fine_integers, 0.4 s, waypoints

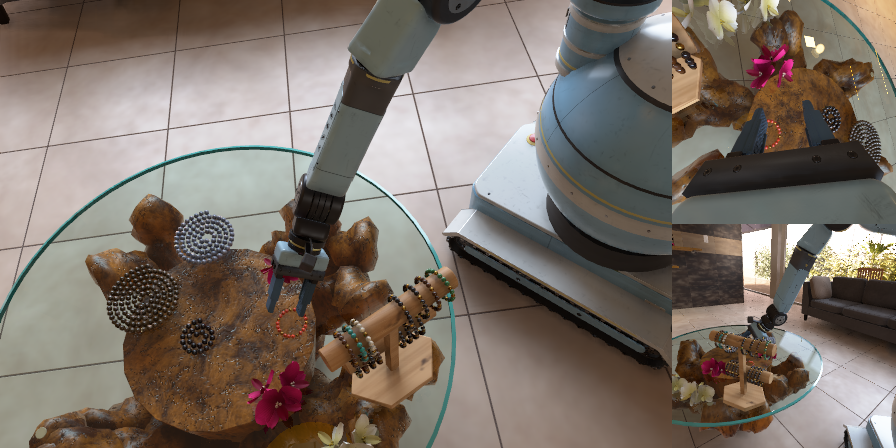R 347 840 136, -10 70 -71, 64 59 49, 51. Camera -110 1089 1127, 42 -38 -83, -77 -63 -10
34661,83957,13564,-8396,-24841,-9649,5095

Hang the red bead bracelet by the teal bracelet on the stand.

34692,83971,13598,-8391,-24843,-9651,8695
